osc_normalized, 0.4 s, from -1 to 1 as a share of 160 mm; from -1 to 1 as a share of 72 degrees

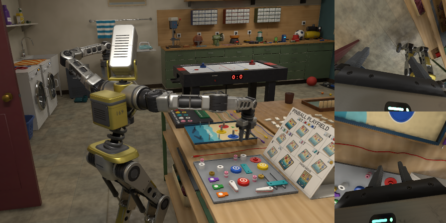R 448 -499 93, 3 11 -99, 97 -26 0, 42. L 293 448 359, 0 0 -100, 0 -100 0, 110. Base. Camera -912 -1145 748, 71 63 -32, 65 -75 -3

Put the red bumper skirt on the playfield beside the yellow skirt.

[-0.247, -0.453, -0.089, 0.033, -0.015, 0.000, 0.25, 0.000, 0.000, 0.000, 0.000, 0.000, 0.000, -1.00, 0.000, 0.000, 0.000]
